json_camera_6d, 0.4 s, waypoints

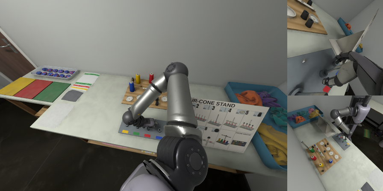R 37 197 620, 8 65 76, 98 -18 5, 58, tips 13 4 104, 20 75 105, 5 74 105, -8 34 56. Base. Head -45 49. Camera 656, 0 -66 -75
{"arm": {"position": [0.037, 0.197, 0.620], "rotation": [-0.173, -0.740, 0.650, 0.982, -0.183, 0.053], "gripper": 0.058, "thumb": [0.013, 0.004, 0.104], "index": [0.020, 0.075, 0.105], "middle": [0.005, 0.074, 0.105], "ring": [-0.008, 0.034, 0.056]}, "base": [0.000, 0.000, 0.000], "head": [-0.791, 0.849]}

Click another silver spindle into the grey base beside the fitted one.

{"arm": {"position": [0.045, 0.198, 0.626], "rotation": [-0.173, -0.739, 0.651, 0.966, -0.256, -0.034], "gripper": 0.058, "thumb": [0.013, 0.004, 0.104], "index": [0.020, 0.075, 0.105], "middle": [0.005, 0.074, 0.105], "ring": [-0.008, 0.034, 0.055]}, "base": [0.000, 0.000, 0.000], "head": [-0.790, 0.849]}
